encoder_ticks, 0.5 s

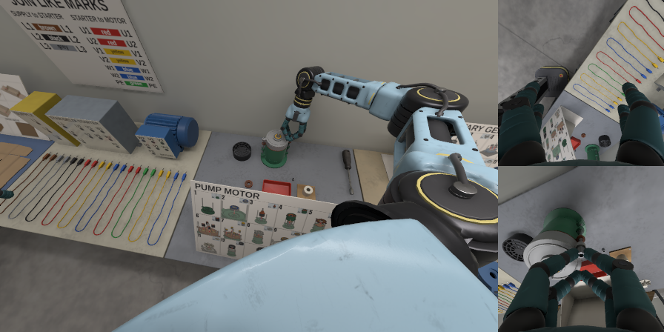R joints 72 65 -85 77 -82 84 -26, 473 -392 163, -14 19 -97, -81 -59 0, 4, tips 19 -10 131, 19 10 131, -19 5 130, -19 -5 130. L joints 136 83 -123 113 -80 100 29, 399 382 354, 0 0 -100, 100 0 0, 112, tips 19 66 131, 19 -66 131, -19 -66 131, -19 66 131. Torso joints 848. Base. Head -26 57. Camera 117 -31 684, 48 -23 -84, -43 -90 0
2872,2784,1081,2926,1113,2999,1758,4,19,-10,131,19,10,131,-19,5,130,-19,-5,130,3599,2987,649,3331,1139,3185,2383,112,19,66,131,19,-66,131,-19,-66,131,-19,66,131,848,0,0,2048,1755,2700

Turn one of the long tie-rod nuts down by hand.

2865,2877,1066,3054,1088,2808,2503,0,19,6,123,18,-17,116,-19,-16,117,-19,16,116,3598,2987,649,3329,1139,3185,2382,112,19,66,131,19,-66,131,-19,-66,131,-19,66,131,848,0,0,2048,1756,2700
